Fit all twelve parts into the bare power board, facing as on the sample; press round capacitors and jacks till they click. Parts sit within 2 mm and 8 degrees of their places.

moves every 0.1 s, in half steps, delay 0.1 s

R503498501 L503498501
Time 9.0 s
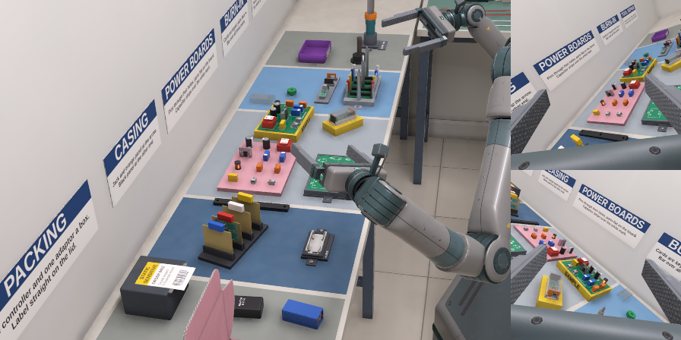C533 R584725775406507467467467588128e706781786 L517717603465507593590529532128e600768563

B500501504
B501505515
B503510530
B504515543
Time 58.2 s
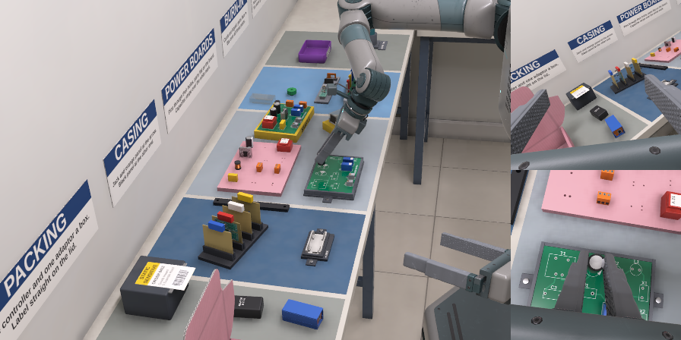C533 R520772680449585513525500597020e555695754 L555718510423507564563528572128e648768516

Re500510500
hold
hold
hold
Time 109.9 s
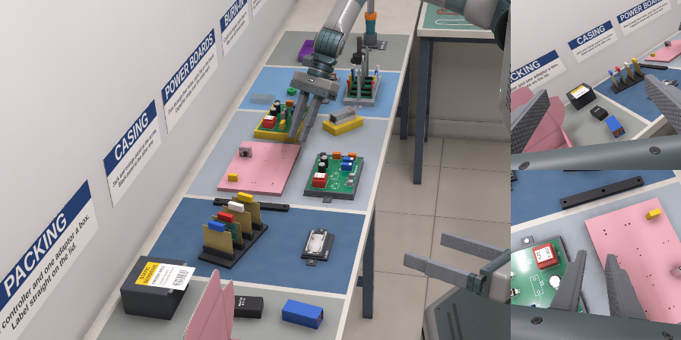C533 R504757685461583461430500571026e574673780 L555717510423507564563528572128e648768517

R429494492499546503500e458498446
R427496493500548500500
R428498495500548500500
R427498493501548502500
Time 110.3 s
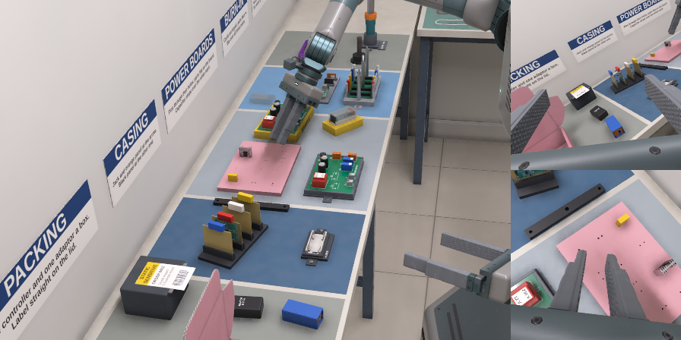C533 R490756683451583474453500589026e566673771 L555718510423507564563528572128e648768517

R430500494501548502500
R430502494501546502500
R432506495501546502500e458510420
R432510495501546502500
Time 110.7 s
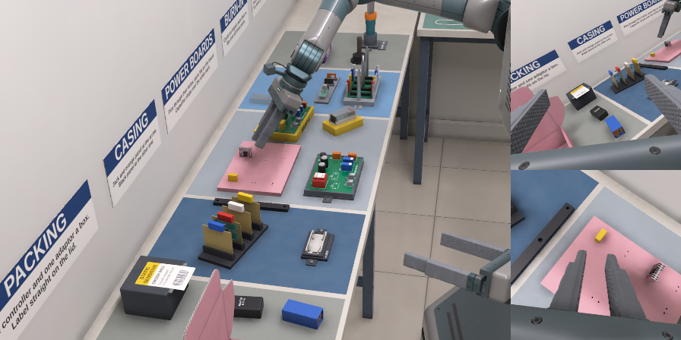C533 R477757681446583490481500598026e558675759 L555717510423507564563528572128e648768516

R434516494501548502500
R438526495501548502500
R446542496499544503500
R453556497499540503500
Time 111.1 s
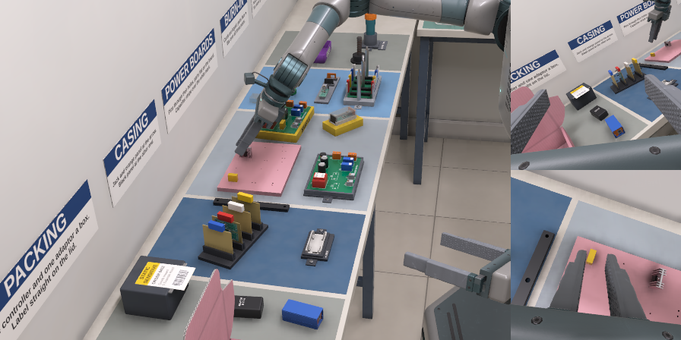C533 R465760680445583506511500599026e551678743 L555718510423507564563528572128e648768517

R470564500501528502500
R487558501
R498538501
hold
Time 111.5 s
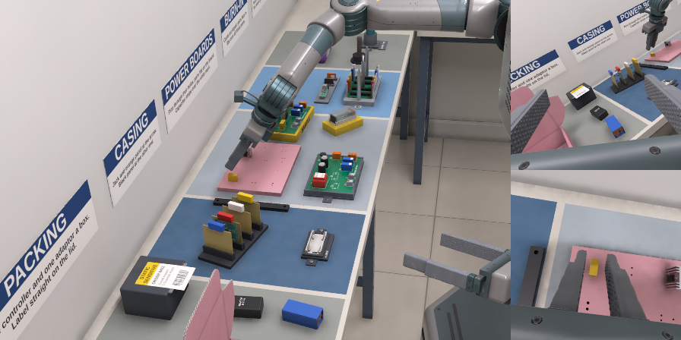C533 R459771680446583515526499597026e548687732 L555718510423507564563528572128e648768517

hold
hold
R503516501e499508494
R502532504e497518488
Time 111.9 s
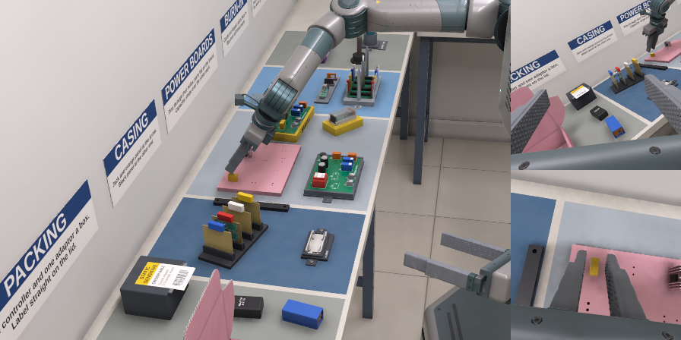C533 R459773680446583515526500597026e547689731 L556717510423507564563528572128e648768517

R502544504
R501542502
R503528501
hold
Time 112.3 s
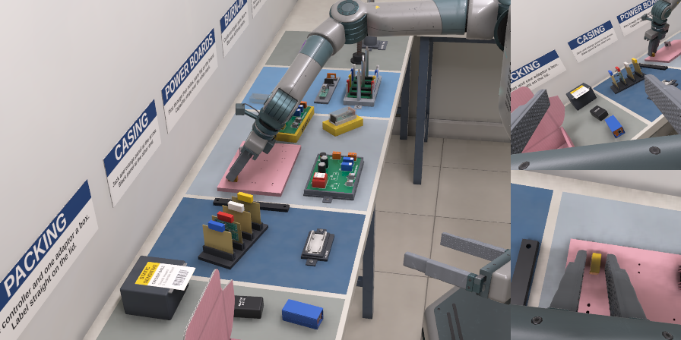C533 R459780680446583515526499597026e547692730 L555717510423507564563528572128e648768517

hold
R503498501498500501474
hold
hold
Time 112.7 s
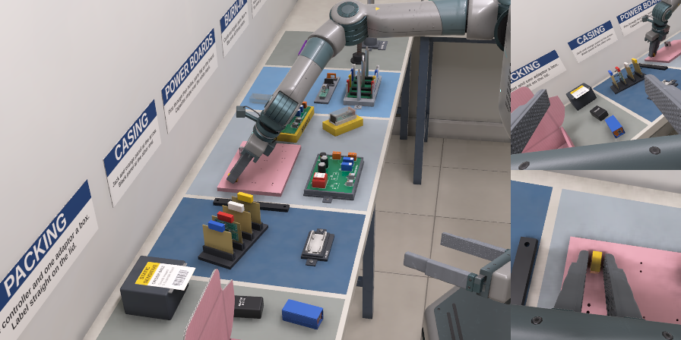C533 R459781680446583515526500597011e547693730 L556717510423507564563528572128e648768517

hold
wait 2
R501478502
R503454501
R504420500500494500500
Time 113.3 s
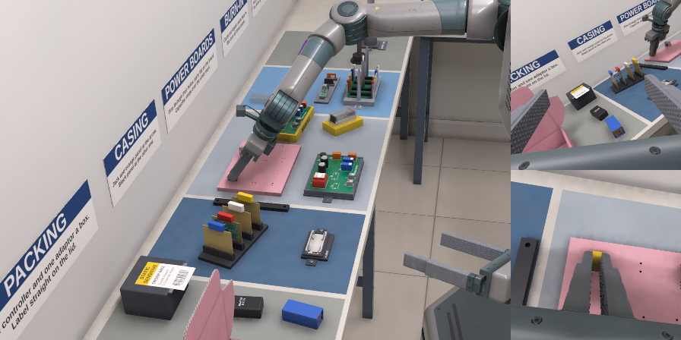C533 R459778680446583514526500597011e547691731 L555718510423507564563528572128e648768517

R513402499500486500500
R525406493500474500500e512436541
R543426489499464498500
R557448485499458498500
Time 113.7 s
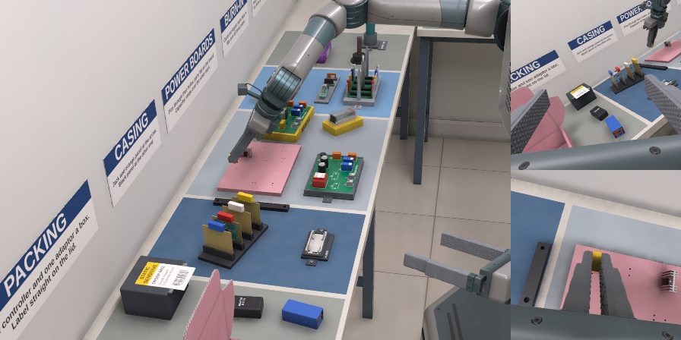C533 R462764679444583509516500599011e549683736 L556717510423507564563528572128e648768517

R565464484499456498500
R569474482500456500500
R572480481500456500500e525480557
R576486479500454500500e526480554
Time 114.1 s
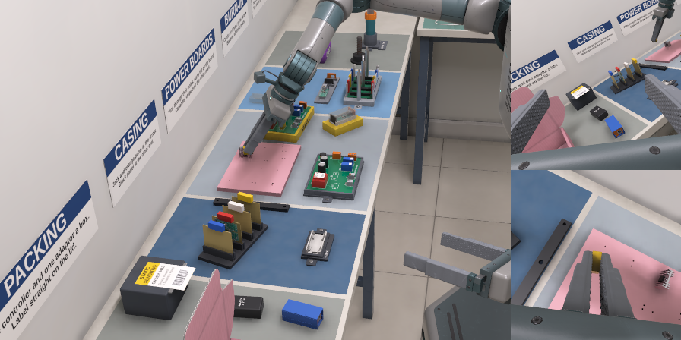C533 R473758676444583494488500599011e553677748 L555717510423507564563528572128e648768517

R577490481499454498500
R578494483499454498500
R578496483499456498500
R580498482499456498500
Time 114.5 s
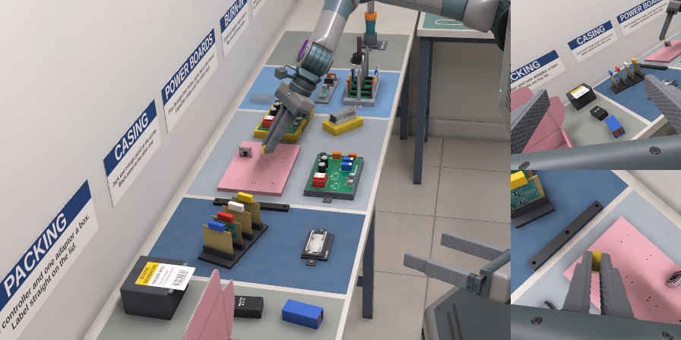C533 R487756672448583478461500592011e558674758 L556717510423507564563528572128e648768517

R579500480499454498500e523490538
R580500482499454498500e522490534
R580502482498454501500e520494530
R580502484498454501500e519496529
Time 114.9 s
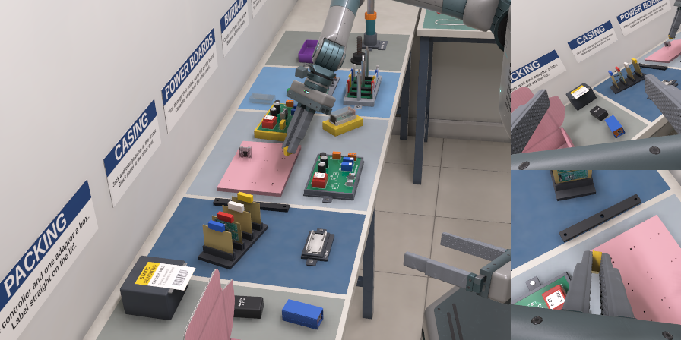C533 R501756668457583465437500577011e562672765 L555717510423507564563528572128e648768517

R580508484500456500500e517494523
R579512485499456498500
R579518485499454498500
R577524485499454498500
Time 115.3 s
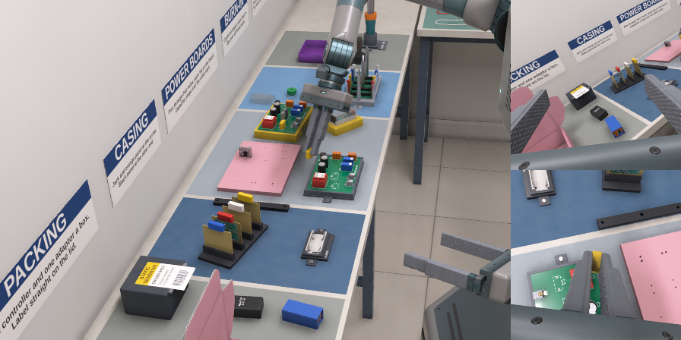C533 R515758665468583454418500557011e566672770 L556718510423507564563528572128e648768516

R573534487500456500500
R563556489500460500500e494530501
R549576491500466500500e488542492
R531578495499478498500e486548489
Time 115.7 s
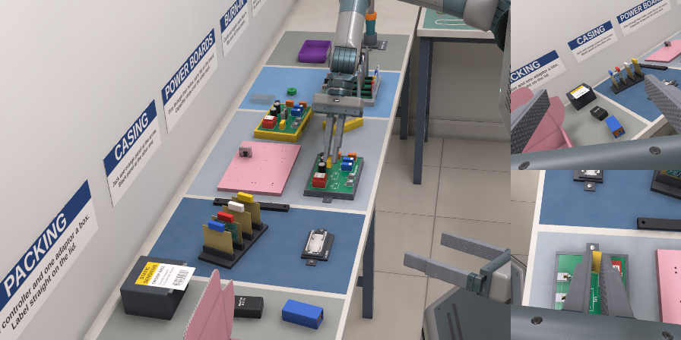C533 R527766663481583447406500533011e567675772 L556717510423507564563529572128e648768517

R514566498e489546490
R506538499500496500500e492528493
Re496512495
hold
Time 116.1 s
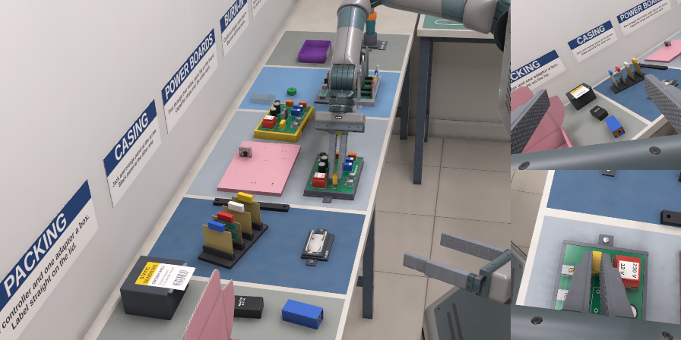C533 R529777662486583446403501526011e565682770 L555717510423507564563528572128e648768516

hold
R501498502
hold
R501502502
R501506502
R501510502
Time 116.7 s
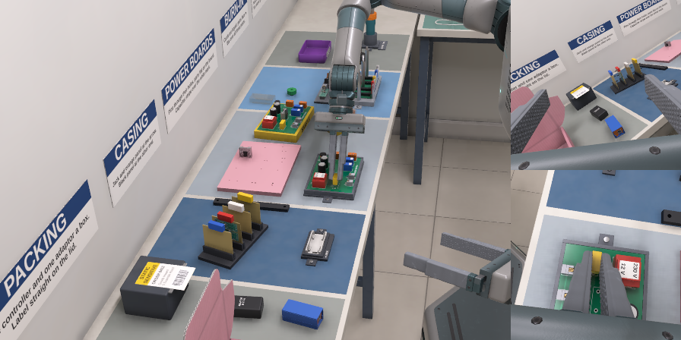C533 R529777662486583446403500526011e565683770 L555717510423507564563528572128e648768516

R503508501
R503508501
R503506501
R501508502
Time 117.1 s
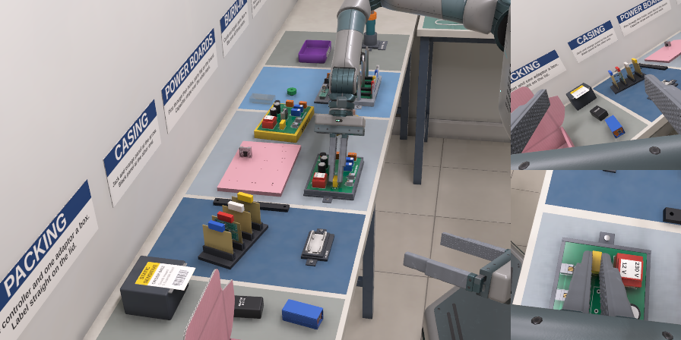C533 R529779662486583446403500526011e564684770 L555717510423507564563528572128e648768516

R501508502
hold
hold
R503500503500502500500
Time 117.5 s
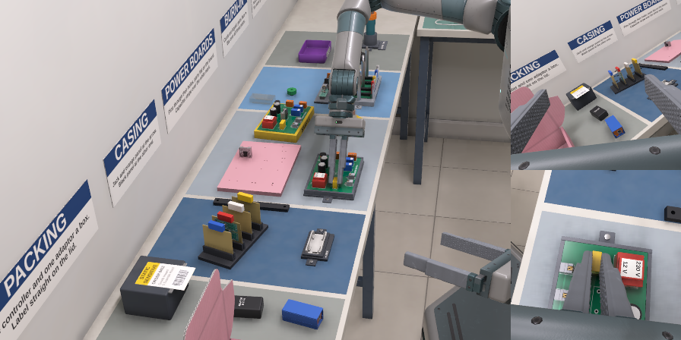C533 R529780662486583446403500526011e564685770 L556717510423507564563528572128e648768516

R503498503500502500511
hold
hold
hold
hold
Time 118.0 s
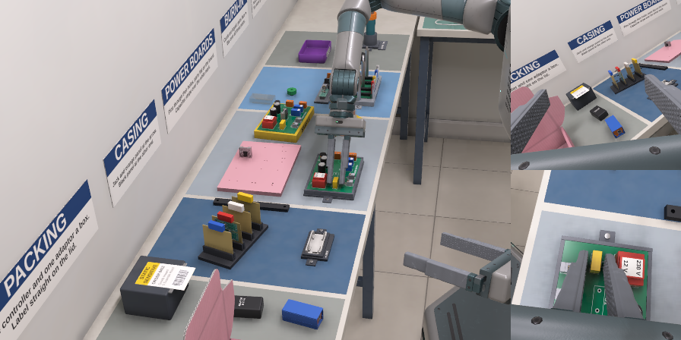C533 R529780662485583446404500527022e564685770 L555717510423507564563528572128e648768516

hold
R502480499
R501456502e503466503
R495424504500508500500e510448507
R489406509500518500500e516438511
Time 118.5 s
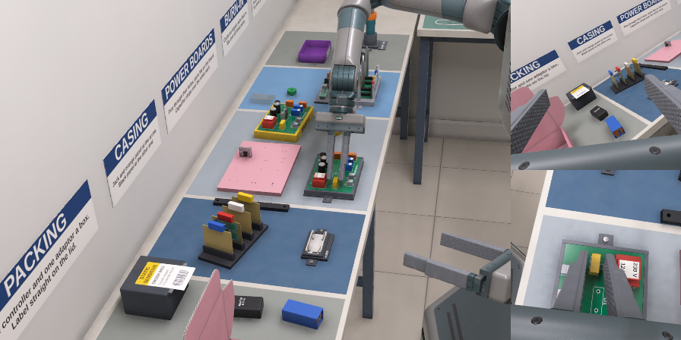C533 R529775662485583446404500527022e565683770 L555717510423507564563528572128e648768517

R476410520500530500500e519444513
R465422529500536500505e521454517
R451442537500542500500
R443456543500544500500
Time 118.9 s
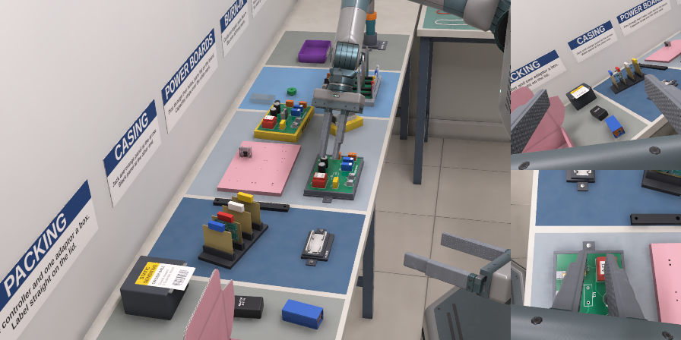C533 R524760666476583450410500544027e568673773 L556717510423507564563528572128e648768516

R438466547500544500500
R435474551501544502500
R435482551501544502500e502498504
R434488554501544502500e501496502
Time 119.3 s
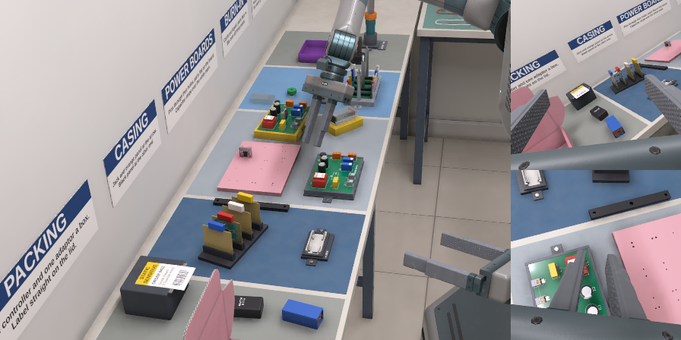C533 R513754674463583458426500567027e570671775 L555717510423507564563528572128e648768516

R434490554500544500500e497500497
R432494554500544500500e496502495
R432496554501544502500e492504493
R435498555501544502500e487508486
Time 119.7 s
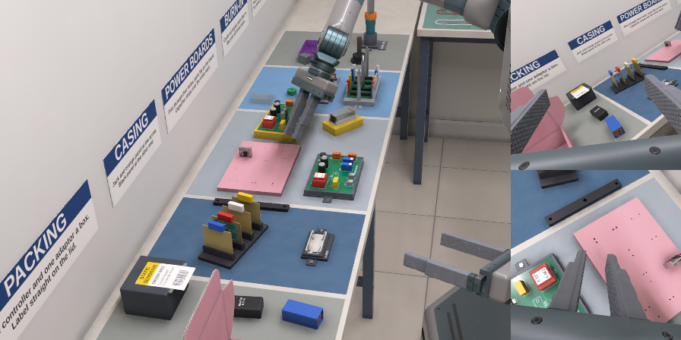C533 R500753683453583470447501585027e570670775 L555718510423507564563528572128e648768517

R435498555501544502500e487506486
R437500555500544500500e482510480
R437504555501544502500e481508478
R437506555501544502500e480508476
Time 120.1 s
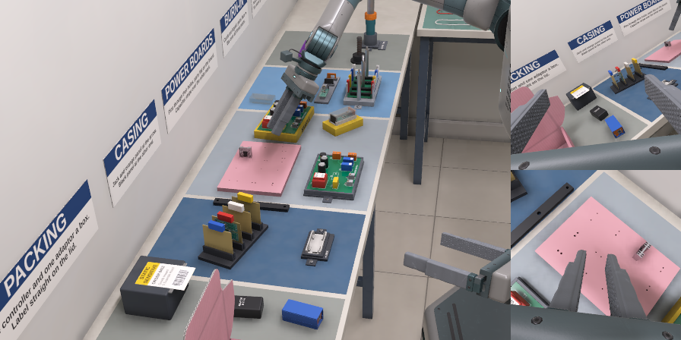C533 R487753694446583486475500597027e567672772 L555717510423507564563528572128e648768517

R438510556501544502500
R439514556500544500500
R442520552500544500500
R446530550501544502500
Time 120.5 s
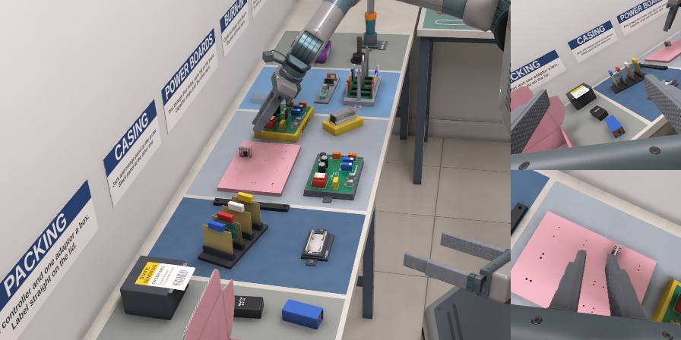C533 R477756703444583499499500600027e564674768 L555718510423507564563528572128e648768517

R452552545501542502500
R461568539501536502500e470546458
R475570527501524502500e476544465
R489558514e486532478
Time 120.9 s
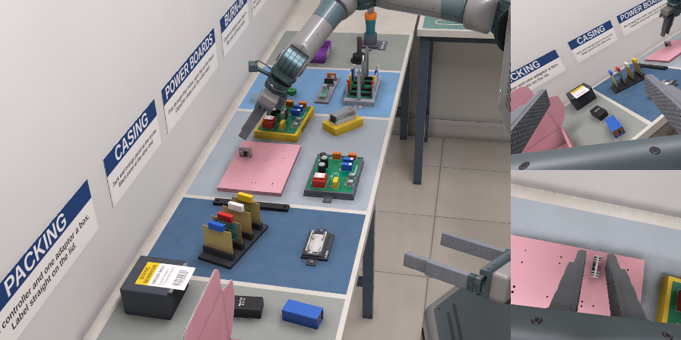C533 R468766710446583513523500597027e559680762 L555718510423507564563528572128e648768517

R500536504e493524490
R503516503500500500500
hold
hold
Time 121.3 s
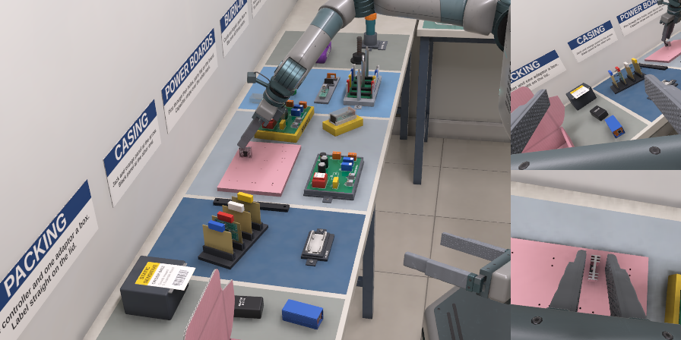C533 R467772711446583515526500596027e558685759 L556717510423507564563528572128e648768517

hold
R503514501
R503530501
R503544501
R503542501
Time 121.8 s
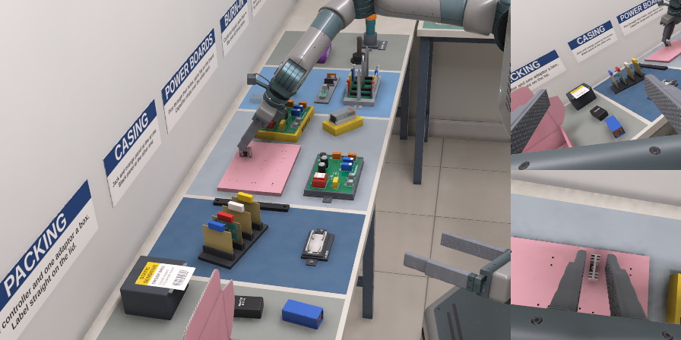C533 R467775711446583515526500597027e557687759 L556717510423507564563528572128e648768517

R503530501
hold
hold
R503498501500500500473
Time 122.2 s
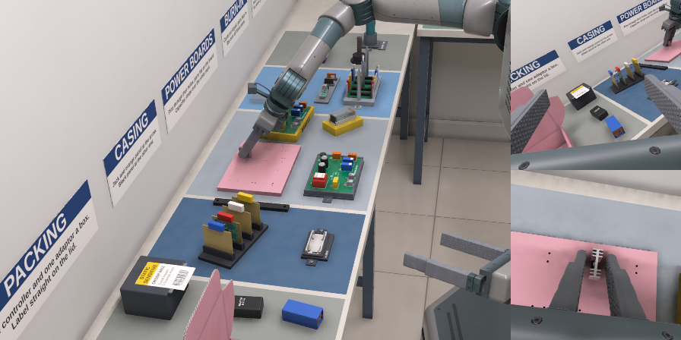C533 R467781711446583515526500597027e557690758 L555717510423507564563528572128e648768517

hold
hold
hold
hold
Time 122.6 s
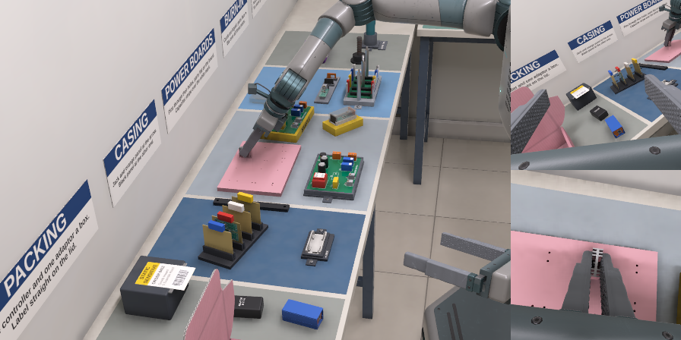C533 R467781711446583515526500597012e557690758 L555717510423507564563528572128e648768517

hold
R501478502
R503454501
R505422498498492501500e508450514
R513406494500484500500
R524410485500472500500
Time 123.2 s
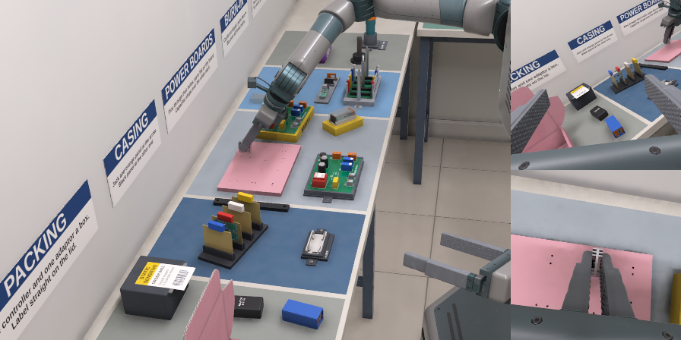C533 R467772711446583513524500597012e559683761 L555717510423507564563528572128e648768517

R538428477500464500500
R550450469500458500500
R558464463500456500500
R564476463499456498500e531478541
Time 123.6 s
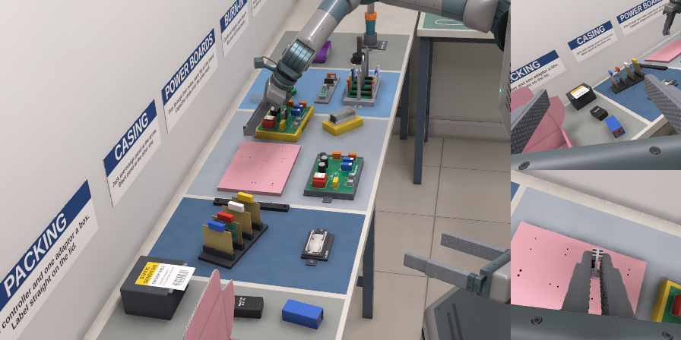C533 R473760707444583503505500600012e563677767 L556717510423507564563528572128e648768517

R565482460499456498500e530480537
R567486459499456498500e525486531
R567490459500454500500e524492529
R567494459498454501500e523494527
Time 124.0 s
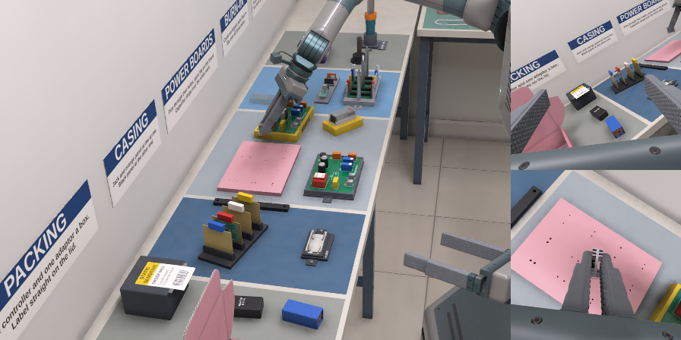C533 R484757700445583488478499597012e568674774 L556717510423507564563528572128e648768517

R570498460497454499500
R570498460499456498500
R571498462499456498500
R572500461500456500500e515490515
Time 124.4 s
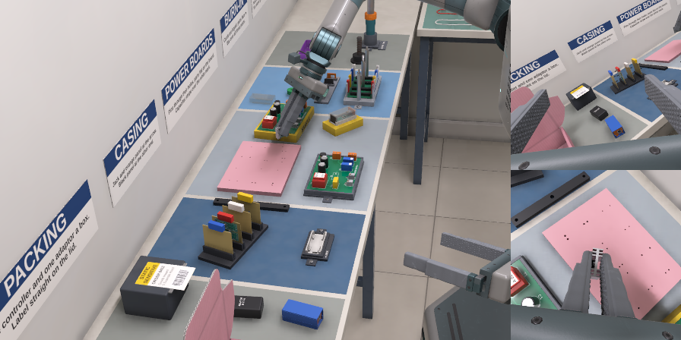C533 R498756691452583471448500585012e573672779 L555717510423507564563528572128e648768517

R572502461500454500500
R572502461500454500500
R571506462499454498500
R571512464499456498500
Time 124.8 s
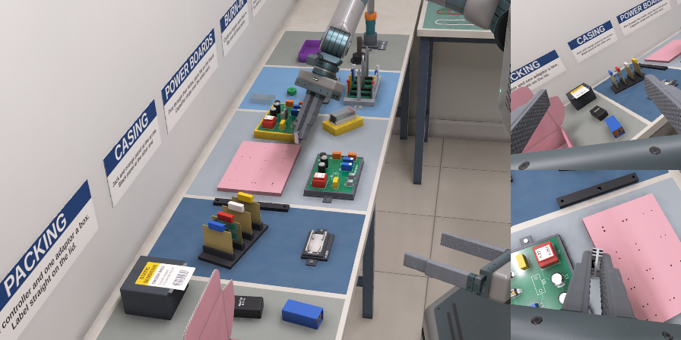C533 R509756685460583461429499570012e575671781 L556717510423507564563528572128e648768517

R571516464499456498500e497506499
R570524465500454500500e494510496
R564532467500456500500e491514495
R556554473500460500500e485534491
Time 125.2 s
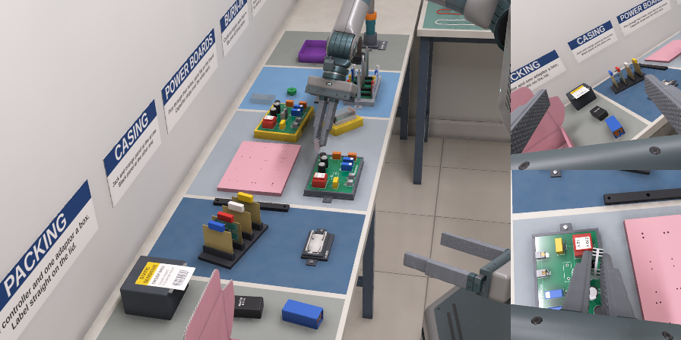C533 R521759678473583451412500548012e575672782 L555717510423507564563529572128e648768517

R546572480500466500500e483546490
R529574487498478501500e481548487
R515564495498490501500
R506538499
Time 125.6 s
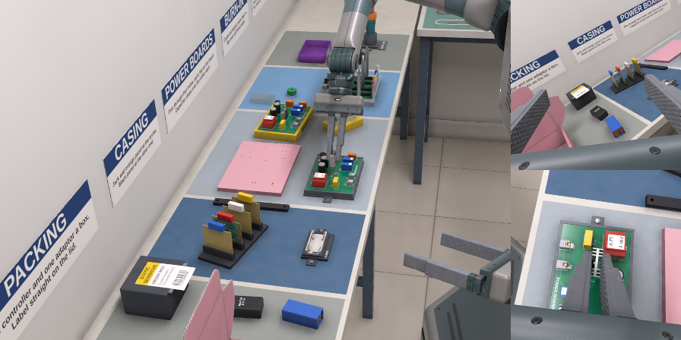C533 R530771674484583447404500527012e572679780 L555717510423507564563528572128e648768517

hold
R501502502
hold
hold
R501502502
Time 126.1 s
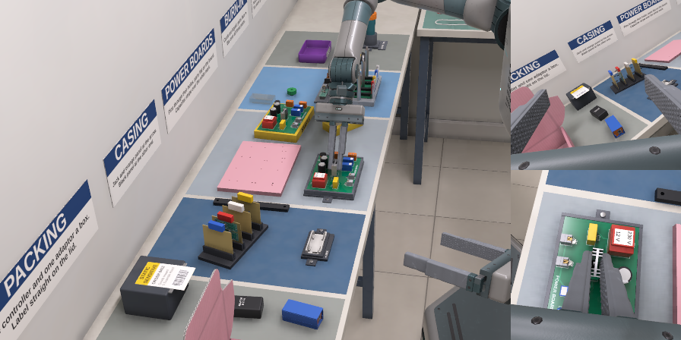C533 R530776673485583446404500526012e572682779 L555718510423507564563528572128e648767517

R501508502
R503510501
R503508501
R501506502
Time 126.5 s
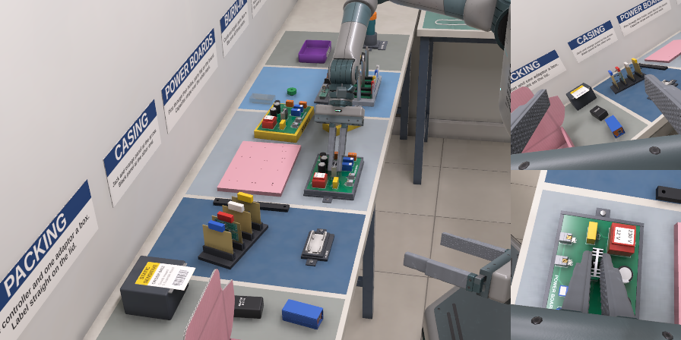C533 R530777673485583446404500526012e571683779 L555717510423507564563528572128e648767517

R501506502
R503508501
R503508501
R503506501
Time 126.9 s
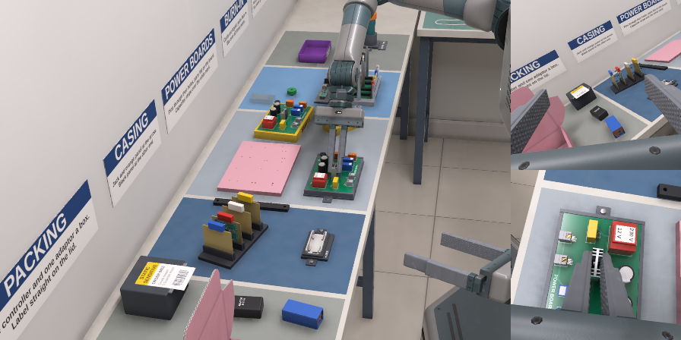C533 R530779674485583446404500526012e571684779 L556717510423507564563528572128e648767517

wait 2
R501500502
R501498502500500500511
hold
R503498501
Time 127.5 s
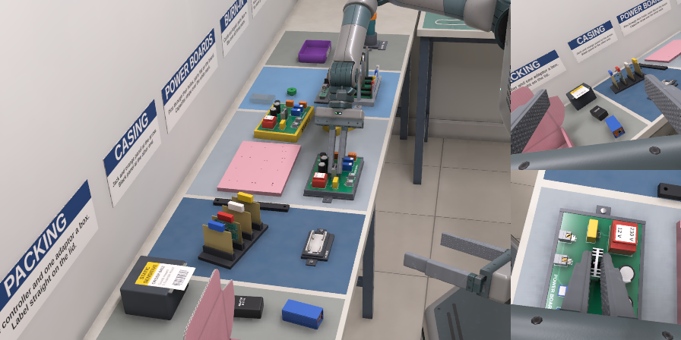C533 R530779674485583446404500527023e571684779 L555718510423507564563528572128e648767517

hold
hold
hold
R503478501
R503454501
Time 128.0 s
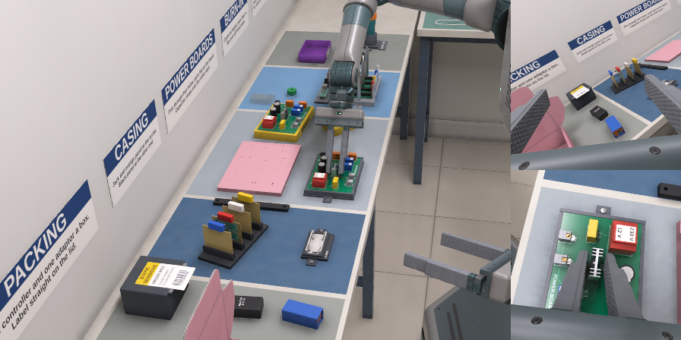C533 R530779674485583446404500526023e571684779 L555717510423507564563528572128e648767517

R502420504
R502398510e522440514
R506390528e536440528
R510398548500498500540e550450539
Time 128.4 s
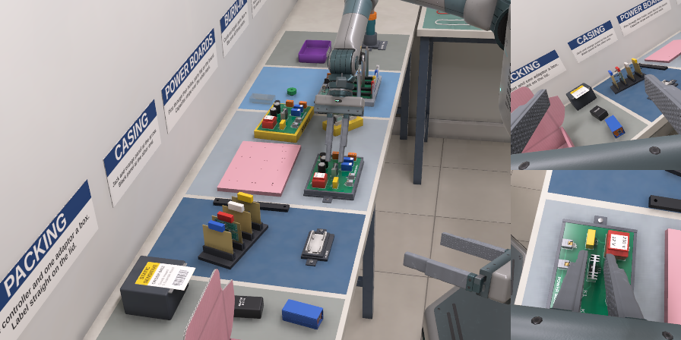C533 R530765675485583446404499527023e575674782 L555718510423507564563528572128e648768517

R510422557500498500540
R510450552499500498540
R507476534499500498540
R505492515500500500540
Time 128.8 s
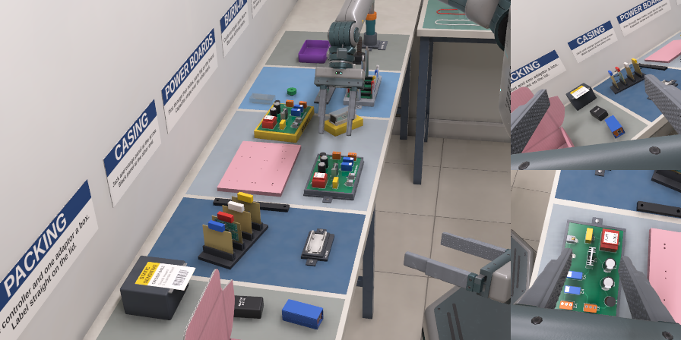C533 R531753683485583446404499526065e583670789 L556717510423507564563528572128e648768517

R502498504500500500534
hold
R501498502
hold
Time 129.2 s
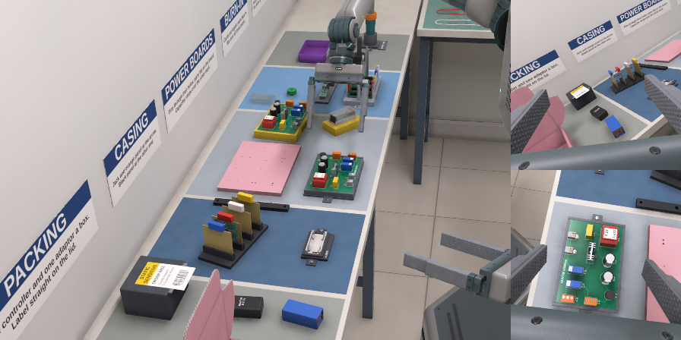C533 R531752684485583446404500526128e585671790 L555717510423507564563528572128e648768517

hold
hold
hold
hold
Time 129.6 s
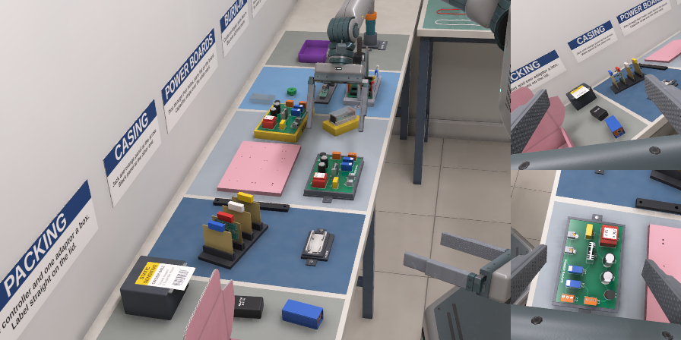C533 R531752685485583446404500526128e585671790 L555717510423507564563528572128e648768517

hold
hold
hold
hold
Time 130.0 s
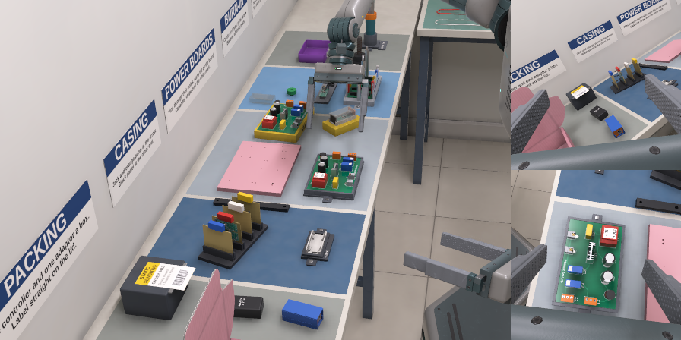C533 R531752685485583446404500526128e585671790 L555717510423507564563528572128e648768517

done
